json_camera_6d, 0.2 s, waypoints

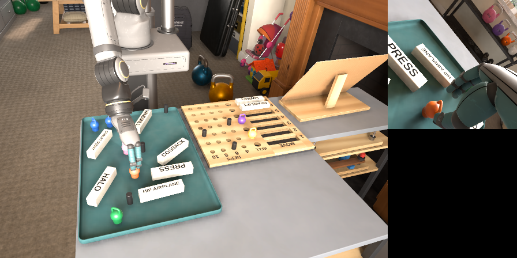R -150 75 697, -5 80 60, 38 57 -73, 36, tips 13 15 104, 17 64 106, 4 64 105. Base. Camera 548, 5 -80 -60
{"arm": {"position": [-0.150, 0.075, 0.697], "rotation": [0.926, -0.190, 0.328, 0.376, 0.567, -0.733], "gripper": 0.036, "thumb": [0.013, 0.015, 0.104], "index": [0.017, 0.064, 0.106], "middle": [0.004, 0.064, 0.105]}, "base": [0.000, 0.000, 0.000]}

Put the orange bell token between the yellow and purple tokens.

{"arm": {"position": [-0.152, 0.092, 0.710], "rotation": [0.926, -0.190, 0.328, 0.376, 0.567, -0.733], "gripper": 0.036, "thumb": [0.013, 0.016, 0.104], "index": [0.017, 0.064, 0.106], "middle": [0.004, 0.064, 0.105]}, "base": [0.000, 0.000, 0.000]}
